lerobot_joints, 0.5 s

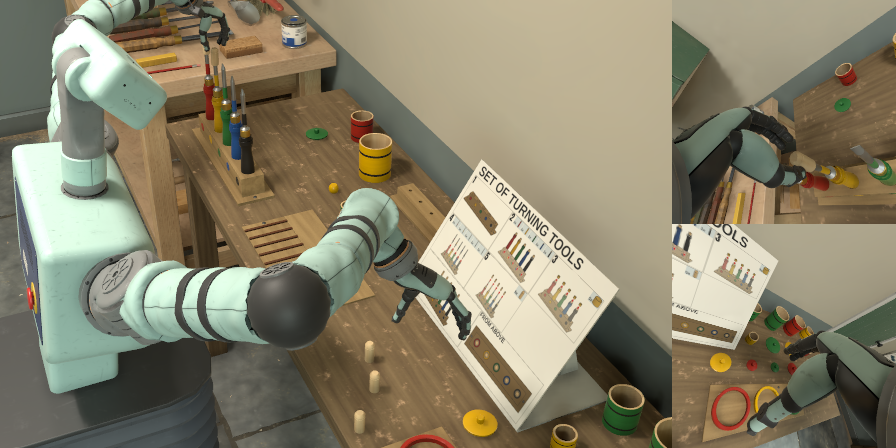R joints 133 88 -120 126 -134 92 -106, 463 -322 265, 0 0 -100, 78 -63 0, 81, tips 13 -10 103, 18 89 104, 3 90 105. L joints 71 104 -67 57 125 -67 17, 457 716 289, 0 0 -100, -89 -45 0, 32, tips 12 -17 105, 20 -62 106, 5 -62 105. Torso joints 235. Base. Camera -58 -1162 1146, 33 74 -58, 91 -40 0
{"right_j1.pos": 133.2, "right_j2.pos": 88.5, "right_j3.pos": -120.3, "right_j4.pos": 126.1, "right_j5.pos": -133.9, "right_j6.pos": 92.2, "right_j7.pos": -106.3, "right_grip.pos": 100, "right_thumb_x.pos": 12.6, "right_thumb_y.pos": -10.4, "right_thumb_z.pos": 103.3, "right_index_x.pos": 17.8, "right_index_y.pos": 89.0, "right_index_z.pos": 104.3, "right_middle_x.pos": 3.4, "right_middle_y.pos": 89.6, "right_middle_z.pos": 105.3, "left_j1.pos": 70.8, "left_j2.pos": 104.3, "left_j3.pos": -67.0, "left_j4.pos": 57.1, "left_j5.pos": 124.8, "left_j6.pos": -67.2, "left_j7.pos": 17.1, "left_grip.pos": 40, "left_thumb_x.pos": 12.2, "left_thumb_y.pos": -16.9, "left_thumb_z.pos": 104.7, "left_index_x.pos": 20.5, "left_index_y.pos": -61.9, "left_index_z.pos": 105.6, "left_middle_x.pos": 5.5, "left_middle_y.pos": -61.9, "left_middle_z.pos": 105.0, "t1.pos": 235.1, "forward.pos": 0.0, "left.pos": 0.0, "turn_left.pos": 0.0}

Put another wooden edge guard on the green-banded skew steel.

{"right_j1.pos": 133.2, "right_j2.pos": 88.4, "right_j3.pos": -120.3, "right_j4.pos": 126.1, "right_j5.pos": -133.9, "right_j6.pos": 92.1, "right_j7.pos": -106.3, "right_grip.pos": 100, "right_thumb_x.pos": 12.6, "right_thumb_y.pos": -10.3, "right_thumb_z.pos": 103.3, "right_index_x.pos": 17.8, "right_index_y.pos": 89.0, "right_index_z.pos": 104.3, "right_middle_x.pos": 3.4, "right_middle_y.pos": 89.6, "right_middle_z.pos": 105.3, "left_j1.pos": 75.9, "left_j2.pos": 109.8, "left_j3.pos": -60.6, "left_j4.pos": 72.4, "left_j5.pos": 127.9, "left_j6.pos": -77.6, "left_j7.pos": 20.2, "left_grip.pos": 40, "left_thumb_x.pos": 12.4, "left_thumb_y.pos": -16.9, "left_thumb_z.pos": 104.7, "left_index_x.pos": 20.4, "left_index_y.pos": -61.9, "left_index_z.pos": 105.6, "left_middle_x.pos": 5.5, "left_middle_y.pos": -62.0, "left_middle_z.pos": 105.0, "t1.pos": 235.1, "forward.pos": 0.0, "left.pos": 0.0, "turn_left.pos": 0.0}
